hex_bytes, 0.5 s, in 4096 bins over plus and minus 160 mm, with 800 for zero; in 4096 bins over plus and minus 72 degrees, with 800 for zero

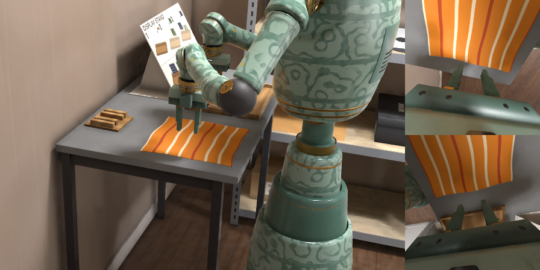R 60 683 1855, 1 100 -2, -96 1 27, 40. L -7 707 1593, -1 100 0, 96 1 -27, 41. Base. Camera 800, 2 42 91, 100 -5 0

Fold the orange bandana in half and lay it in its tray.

90579992C7FF7EC801A2C800800800800800800A0A800800800
